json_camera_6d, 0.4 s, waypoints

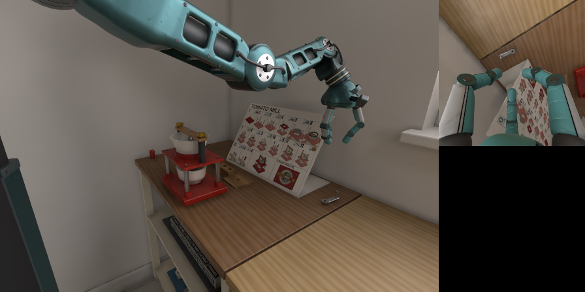R 338 -26 667, 3 94 35, -89 -14 43, 42, tips 0 -29 153, 26 15 153, -25 15 153. Base. Camera 420, -1 -95 -32
{"arm": {"position": [0.338, -0.026, 0.667], "rotation": [-0.455, 0.321, -0.831, -0.890, -0.137, 0.435], "gripper": 0.042, "thumb": [0.000, -0.029, 0.153], "index": [0.026, 0.015, 0.153], "middle": [-0.025, 0.015, 0.153]}, "base": [0.000, 0.000, 0.000]}

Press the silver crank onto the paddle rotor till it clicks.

{"arm": {"position": [0.340, 0.062, 0.696], "rotation": [-0.456, 0.319, -0.831, -0.890, -0.138, 0.435], "gripper": 0.042, "thumb": [0.000, -0.029, 0.153], "index": [0.026, 0.015, 0.153], "middle": [-0.025, 0.014, 0.153]}, "base": [0.000, 0.000, 0.000]}
